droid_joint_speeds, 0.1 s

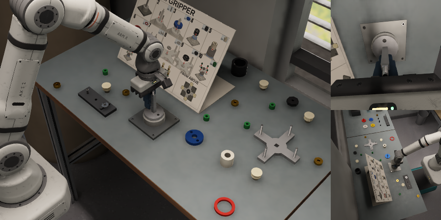R joints 10 21 115 0 45 81, 513 -84 68, -1 0 -100, -100 3 1, 7. Torso joints 448. Base. Camera -183 -833 1068, 50 49 -71, 70 -72 0

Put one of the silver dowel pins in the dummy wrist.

[0.00, 0.00, 0.01, 0.00, -0.01, 0.08, 0.80, 0.000, 0.000, 0.000, 0.00]
